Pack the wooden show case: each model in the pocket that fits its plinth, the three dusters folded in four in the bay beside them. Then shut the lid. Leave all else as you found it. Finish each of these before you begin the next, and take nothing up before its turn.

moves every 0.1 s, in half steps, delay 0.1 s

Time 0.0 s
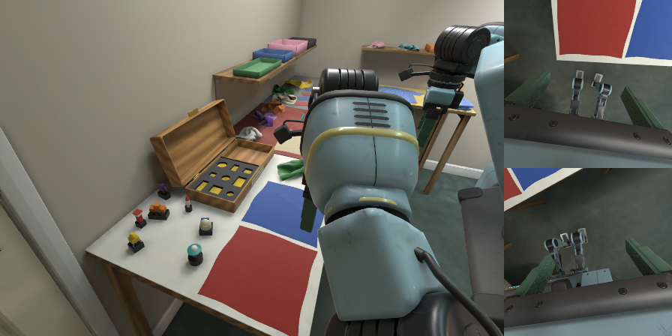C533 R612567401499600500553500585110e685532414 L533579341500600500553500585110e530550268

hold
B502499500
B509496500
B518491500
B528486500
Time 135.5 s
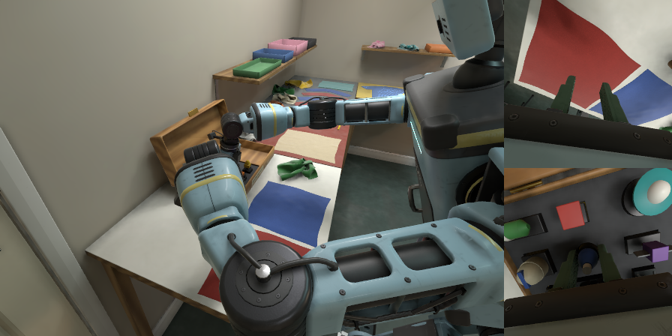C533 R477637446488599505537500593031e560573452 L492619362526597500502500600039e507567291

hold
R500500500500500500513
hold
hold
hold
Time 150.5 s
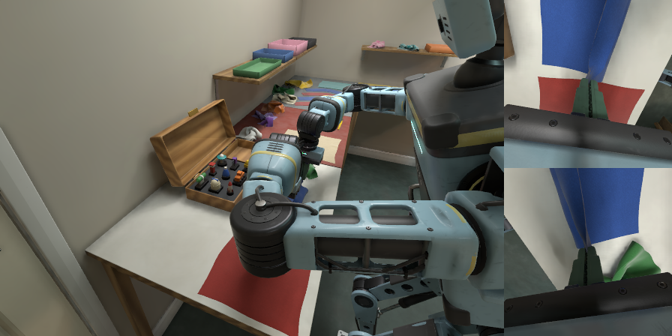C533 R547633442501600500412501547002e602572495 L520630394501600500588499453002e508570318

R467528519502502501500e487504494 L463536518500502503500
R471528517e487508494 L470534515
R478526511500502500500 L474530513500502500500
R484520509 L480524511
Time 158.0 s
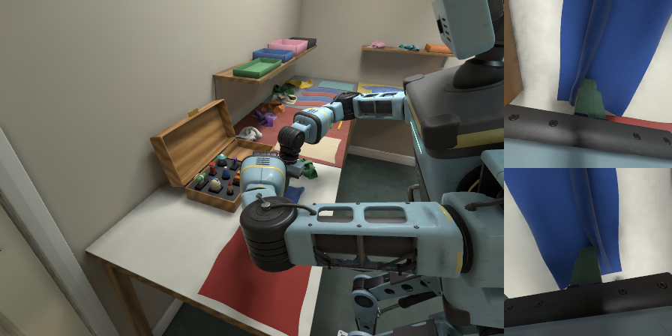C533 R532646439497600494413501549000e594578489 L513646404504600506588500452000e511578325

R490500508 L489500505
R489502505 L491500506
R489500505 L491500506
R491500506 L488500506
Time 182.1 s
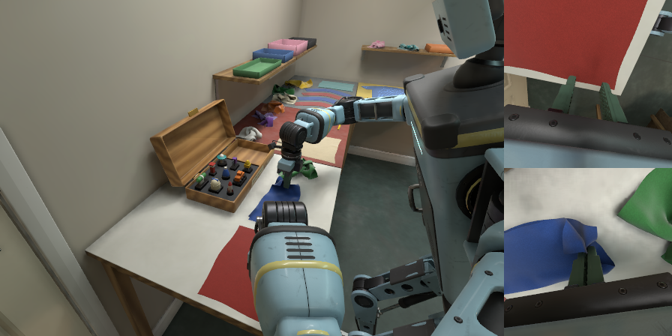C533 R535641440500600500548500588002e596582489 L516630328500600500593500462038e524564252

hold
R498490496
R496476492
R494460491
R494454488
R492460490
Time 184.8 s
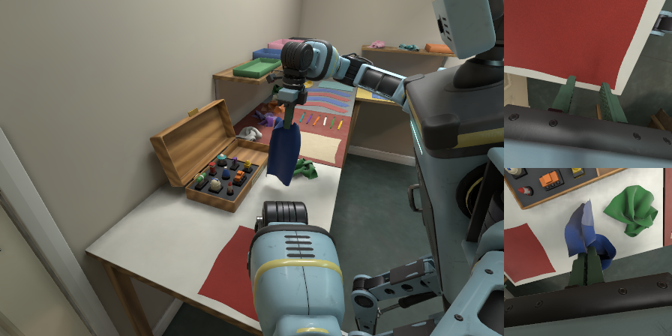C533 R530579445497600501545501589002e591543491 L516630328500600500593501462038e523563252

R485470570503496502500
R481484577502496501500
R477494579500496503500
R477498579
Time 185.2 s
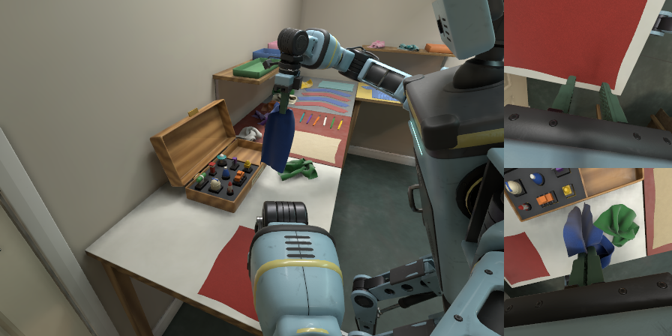C533 R526574461496600501542501591002e595541493 L516630328500600500593500462038e523563252

R479498578502498504500
R479500578502498504500
R478500580502498504500
R478498580503496502500
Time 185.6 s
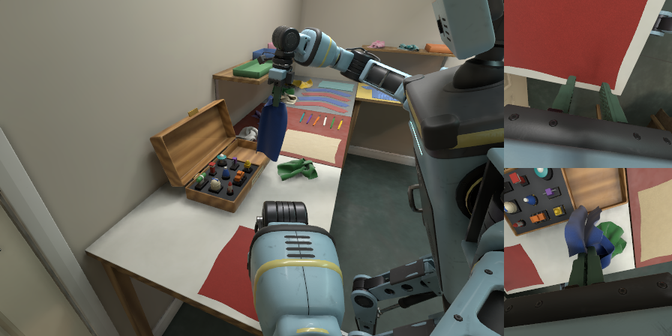C533 R521574478494600502541501591002e597542494 L516630328500600500593500462038e523563252

R478498577e498490496
R478498577502498501500
R478498577502498504500
R481502569
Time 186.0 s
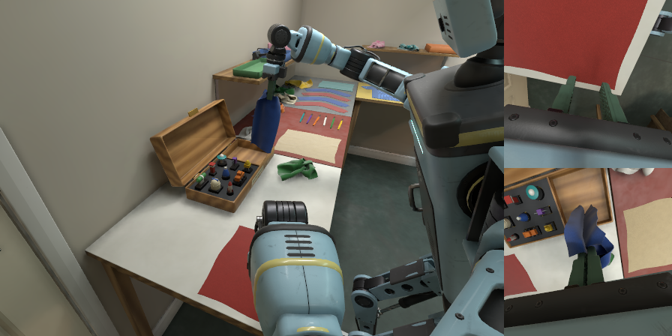C533 R517574495493600502539501592002e595541493 L516630328500600500593500462038e523563252

R483498559500498503500
R486498544502498501500
R491500533
R496500517502500501500
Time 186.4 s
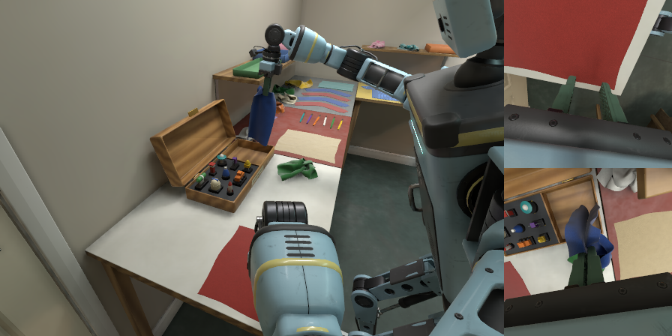C533 R514573505492600503538500593002e592540491 L516630328500600500593500462038e523563252

hold
hold
hold
hold
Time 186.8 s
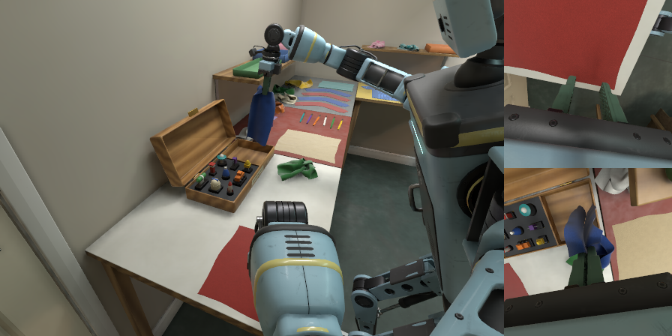C533 R514573506492600503538500593002e592540491 L516630328500600500593500462038e523563252

hold
hold
hold
hold
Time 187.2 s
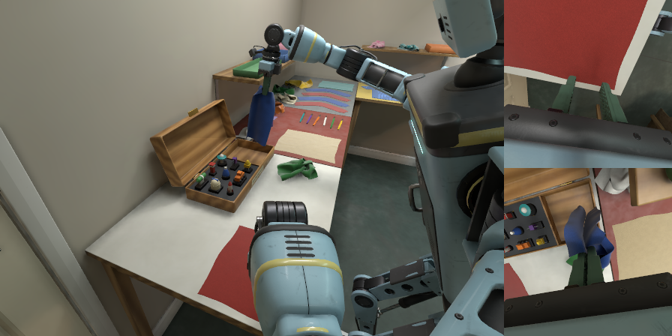C533 R514573506492600503538500593002e592540491 L516630328500600500593500462038e523563252

hold
hold
hold
hold
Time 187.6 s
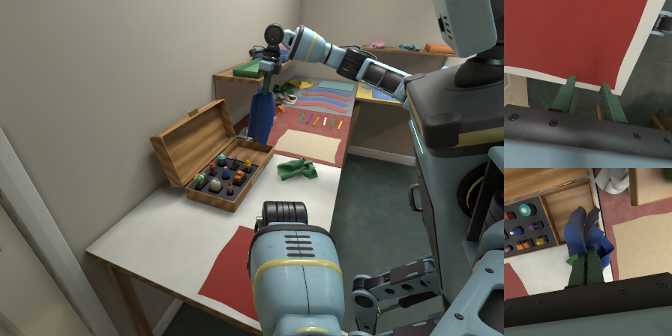C533 R514573506492600503538500593002e592540491 L516630328500600500593500462038e523563252

hold
hold
hold
hold
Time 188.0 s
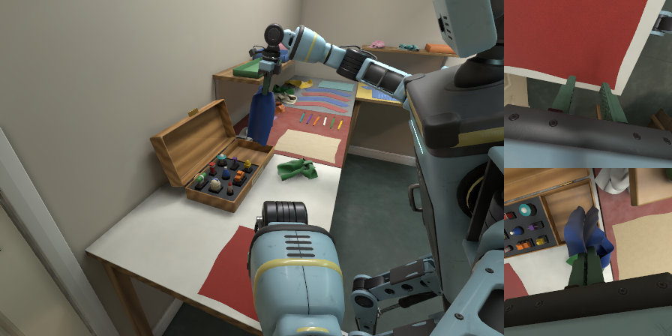C533 R514573506492600503538500593002e592540491 L516630328500600500593500462038e523563252

hold
hold
hold
hold
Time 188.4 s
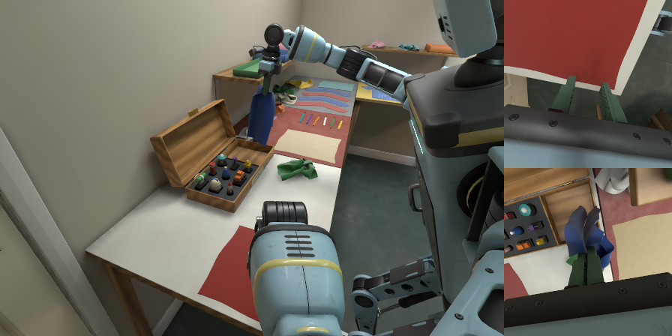C533 R514573506492600503538500593002e592540491 L516630328500600500593500462038e523563252

hold
hold
hold
hold
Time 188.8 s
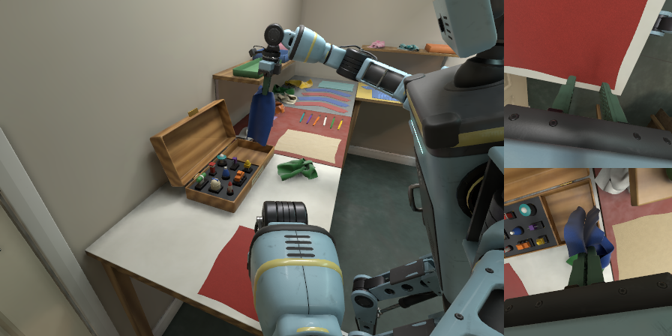C533 R514573506492600503538500593002e592540491 L516630328500600500593500462038e523563252

hold
hold
hold
hold
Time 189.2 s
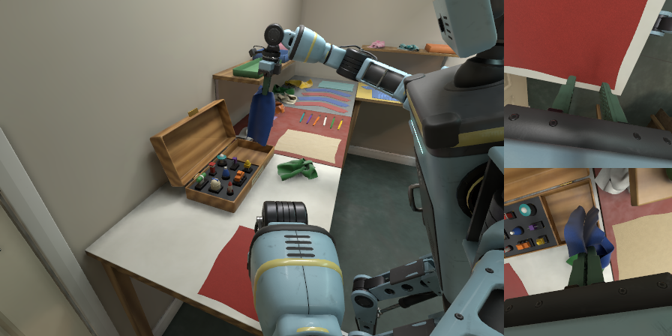C533 R514573506492600503538500593002e592540491 L516630328500600500593500462038e523563252

hold
hold
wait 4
R498506506500498500500
R496514512
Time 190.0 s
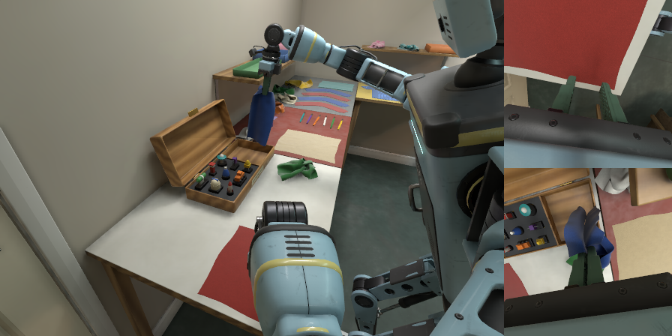C533 R514573506492600503538500593002e592540491 L516630328500600500593500462038e523563252

R493522520
R493526524
R492528526
R492530526
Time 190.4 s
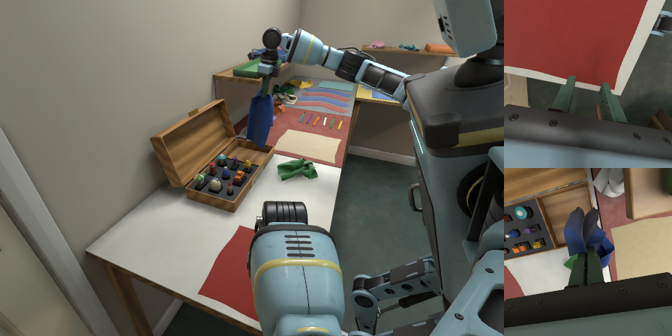C533 R512578510492600503537500593002e590542490 L516630328500600500593500462038e523563252

R493532524
R492532521
R491534513
R489536502
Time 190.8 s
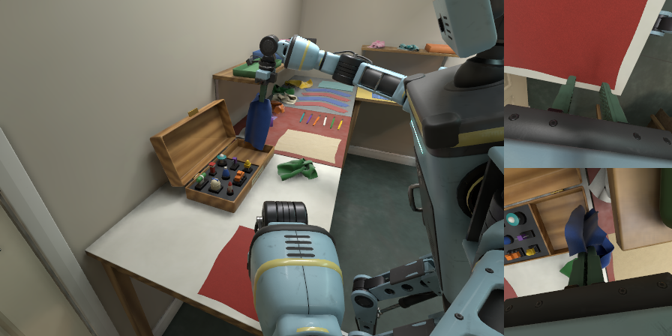C533 R511585515492600503537500593002e587545489 L516630328500600500593500462038e523563252

R489536492
R489534485
R488530479
R488528475
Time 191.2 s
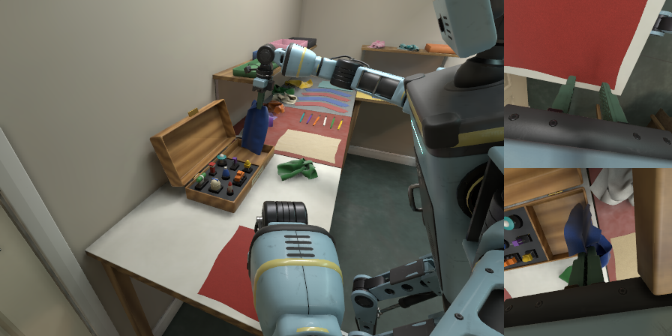C533 R508593513492600503537500593002e586549488 L516630328500600500593500462038e523563252

R488526472e500506500
R485524472
R485522470
R485522470
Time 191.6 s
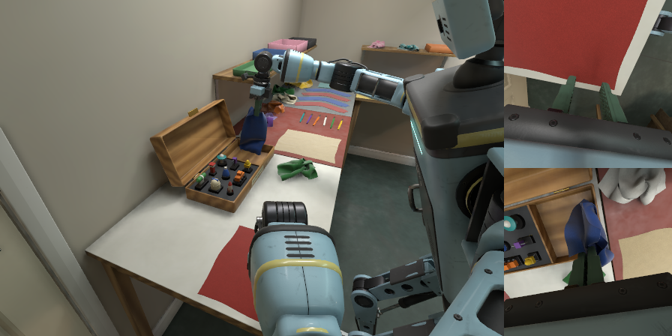C533 R505598507492600503537500593002e585551488 L516630328500600500593500462038e523563252

R487520474
R489516478
R490512483
R494508488
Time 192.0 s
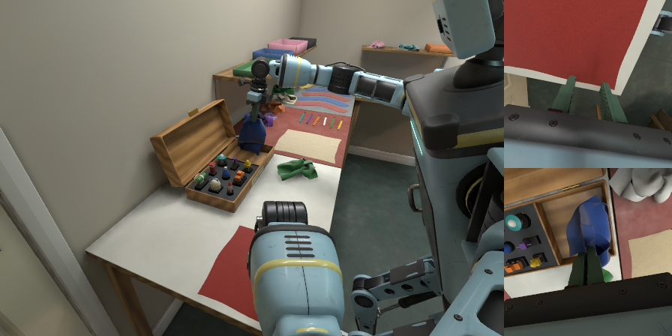C533 R503602501492600503537500593002e583553486 L516630328500600500593500462038e523563252

R497504493
hold
hold
hold
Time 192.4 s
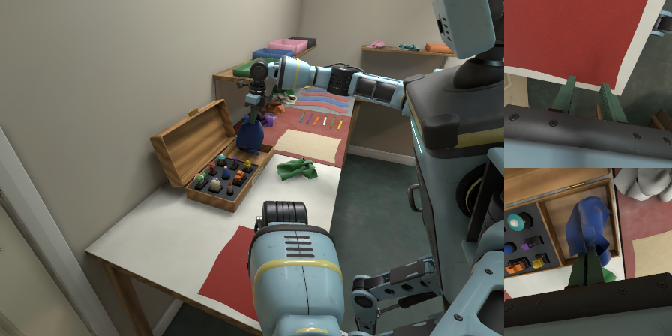C533 R502603500492600503537500593002e583553486 L516630328500600500593500462038e523563252

hold
hold
hold
hold
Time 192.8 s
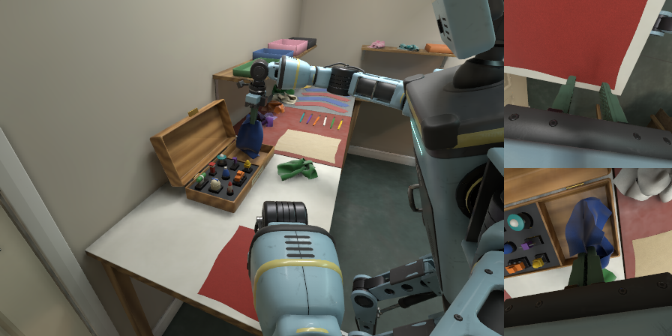C533 R502603500492600503537500593002e583553486 L516630328500600500593500462038e523563252

hold
hold
hold
R498506496
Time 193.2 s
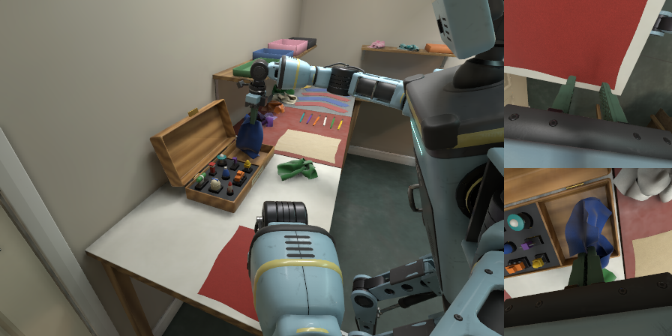C533 R502603500492600503537500593002e583553486 L516630328500600500593500462038e523563252

R494512491
R490518486
R489522485
R488524482
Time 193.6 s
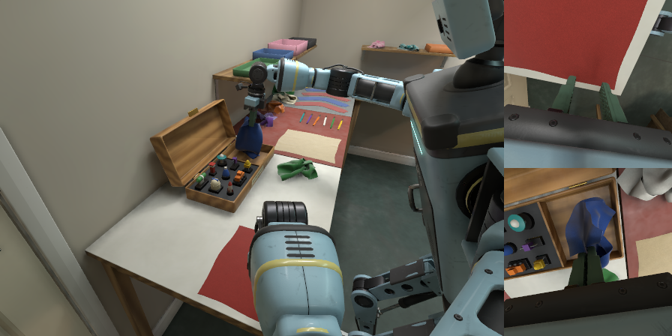C533 R500607498492600503537500593002e582555485 L516630328500600500593500462038e523563252

R488524482
R490524483
R489526485
R489528488
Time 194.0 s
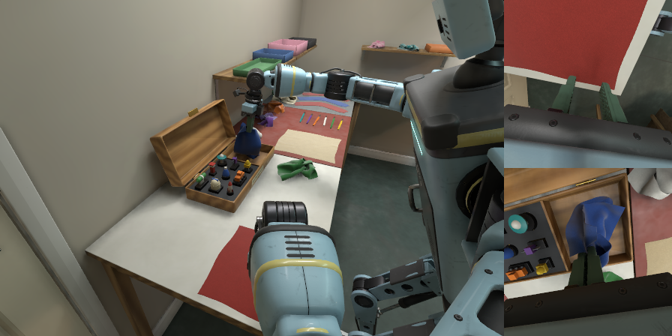C533 R498612494492600503537500593002e579558483 L516630328500600500593500462038e523563252

R489528488
R491524489
R491522491
R495516497
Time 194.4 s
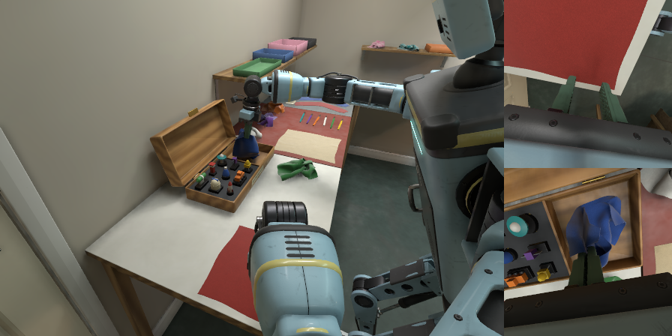C533 R496617492492600503537500593002e577560481 L516630328500600500593500462038e523563252

R496512495
hold
hold
hold
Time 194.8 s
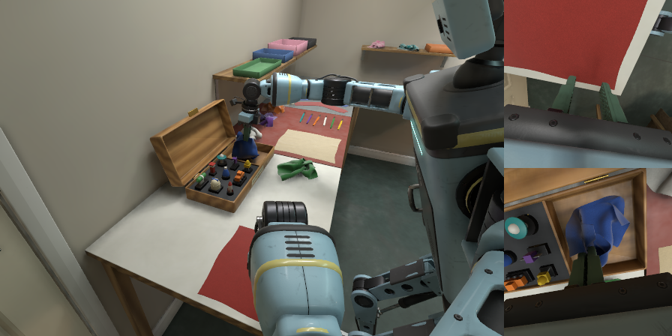C533 R495619491492600503537500593002e577561480 L516630328500600500593500462038e523563252

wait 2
R502488504
R504472508
R505454511
R507444515e503466507
R507438517501502498500
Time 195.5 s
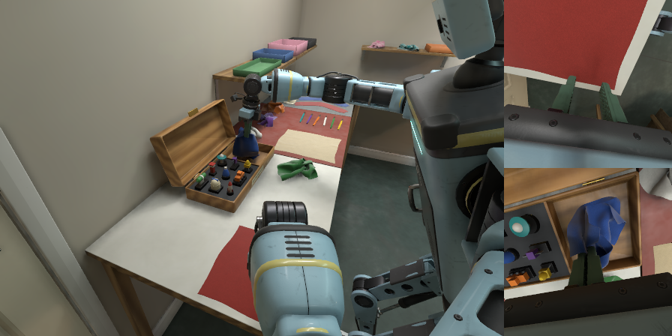C533 R496612493491600503537500593002e578556482 L516630328500600500593500462038e523563252

R507438517
R507440517
R508442523
R510442527500500497500
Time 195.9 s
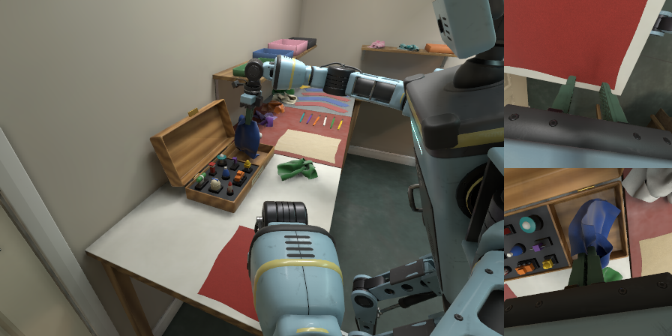C533 R498599497492600504538500593002e578550482 L516630328500600500593500462038e523563252

R512444528498500496500
R512446528498500496500
R513448531499500494500
R511452532499498494500
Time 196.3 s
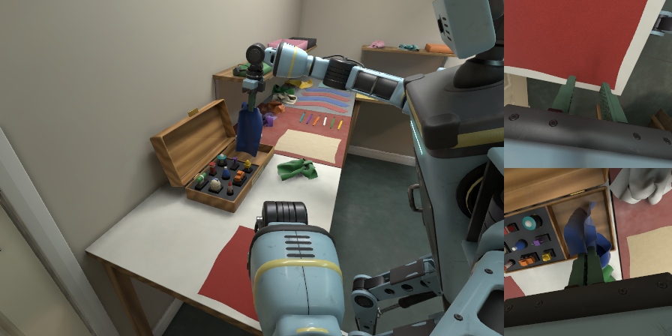C533 R500587503495600502538500592002e576544479 L516630328500600500593500462038e523563252

R510454534499500494500
R510464531500500497500
R511480522e459478440
R509496511501500498500e476490464
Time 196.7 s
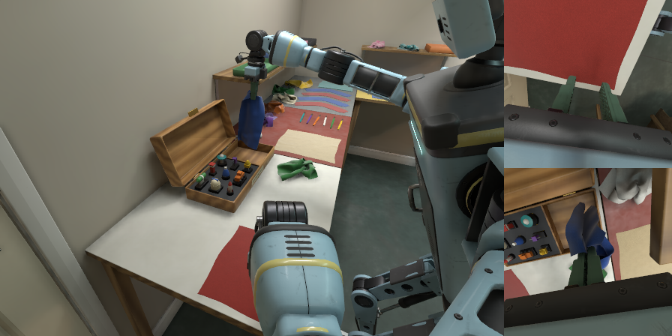C533 R503578510498600501538500593002e567537467 L516630328500600500593500462038e523563252

R503500502e490496486
hold
hold
hold
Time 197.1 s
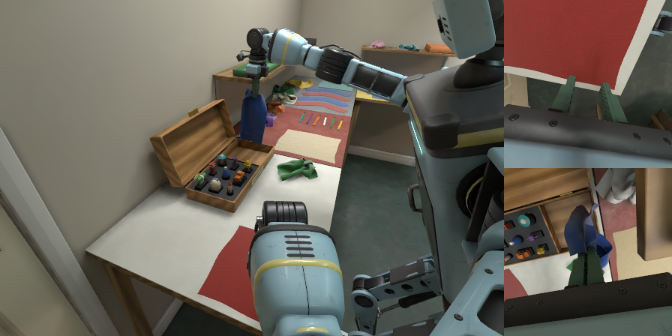C533 R504578510498600501538500593002e566537465 L516630328500600500593500462038e523563252

hold
hold
hold
hold
